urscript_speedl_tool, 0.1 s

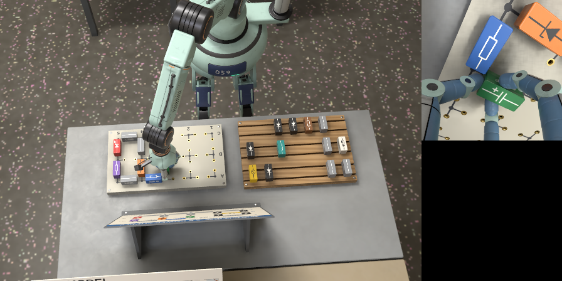R -168 1647 757, 0 100 1, -7 -1 100, 23, tips 0 -20 144, 17 9 144, -17 9 144. Base. Camera 2478, -1 89 46, 100 1 0

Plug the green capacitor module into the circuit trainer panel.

speedl(in_tool([0.002, 0.013, 0.047, 0.00, 0.00, 0.00]), a=5)
rq_move(242)
set_thumb([0.000, 0.000, 0.000])
set_index([0.000, 0.000, 0.000])
set_middle([0.000, 0.000, 0.000])
set_base([0.000, 0.000, 0.00])
